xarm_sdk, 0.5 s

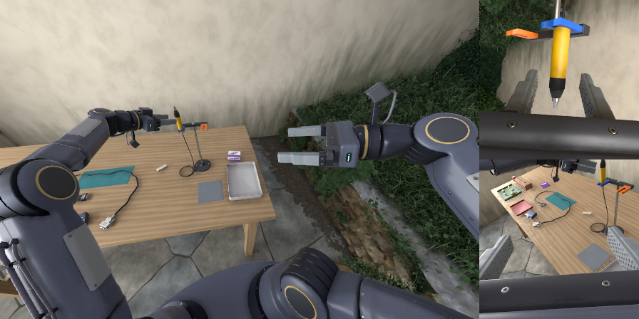R 286 -215 491, 59 75 -30, 75 -65 -14, 110. L 709 82 364, 52 -77 -38, 83 56 -1, 48. Camera 50 -25 721, 68 -21 -71, -30 -96 0
right.set_servo_cartesian([285.8, -215.1, 491.5, -155.1, -70.4, 25.6])
right.set_gripper_position(850)
left.set_servo_cartesian([708.6, 81.7, 364.0, -179.1, 67.7, 124.9])
left.set_gripper_position(371)

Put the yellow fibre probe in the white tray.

right.set_servo_cartesian([285.8, -215.1, 491.4, -155.2, -70.4, 25.7])
left.set_servo_cartesian([728.1, 53.9, 348.3, -179.4, 67.7, 124.5])
left.set_gripper_position(0)
